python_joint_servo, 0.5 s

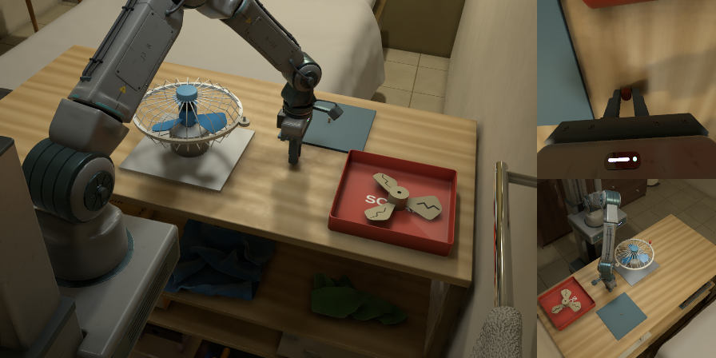R joints 12 49 -26 95 29 43 41, 539 -276 16, 1 -1 -100, -100 6 -1, 21. Torso joints 499. Base. Camera -529 -448 816, 76 17 -63, 24 -97 4
arm.servo_j([0.202, 0.858, -0.459, 1.652, 0.512, 0.744, 0.722])
arm.gripper.move(0.021)
torso.move(0.499)
base.move(0.000, 0.000, 0.000)

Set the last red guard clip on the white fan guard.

arm.servo_j([0.170, 0.789, -0.489, 1.673, 0.482, 0.794, 0.748])
arm.gripper.move(0.000)
